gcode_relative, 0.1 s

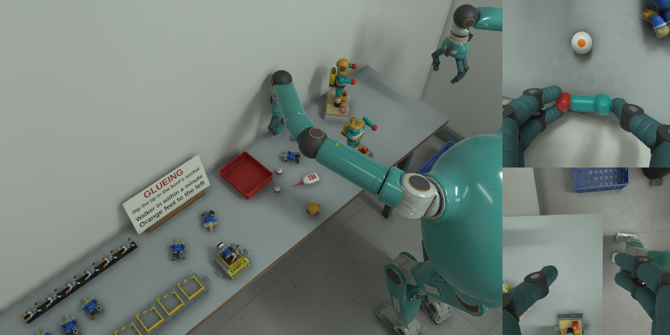R 419 -237 238, -1 -2 -100, -99 -15 1, 61, tips 0 -40 146, 12 38 147, -12 39 147. L 682 280 42, 1 0 -100, -34 94 -1, 50, tips 0 34 145, 12 -34 146, -12 -33 146. Base. Camera -356 1027 1475, 52 -31 -80, -54 -84 -3

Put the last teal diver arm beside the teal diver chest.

T1 G91 G1 X0.0 Y0.0 Z0.0 A0.0 B0.0 C0.0 S61.3
T2 G91 G1 X0.0 Y-0.1 Z7.3 A0.0 B0.0 C0.0 S35.9
